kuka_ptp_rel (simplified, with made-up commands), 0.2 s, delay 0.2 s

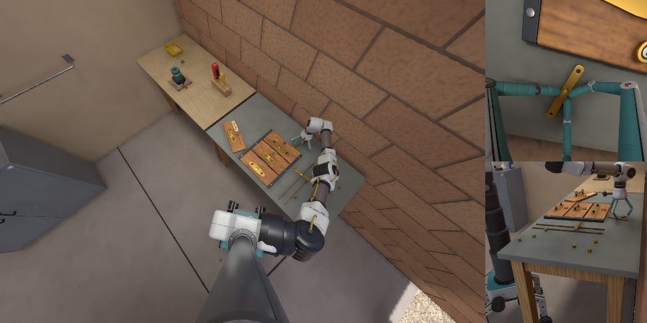R joints 61 25 -51 30 -125 79 140, 693 -308 -23, 0 0 -100, 78 63 0, 13, tips 0 -18 165, 8 7 165, -8 7 165. Torso joints 465. Base. Camera 34 3 1124, 35 8 -93, 21 -98 0

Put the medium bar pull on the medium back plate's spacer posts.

PTP_REL {A1 0.50, A2 2.02, A3 -0.35, A4 5.04, A5 0.68, A6 3.17, A7 1.41}
GRIP(0.0)
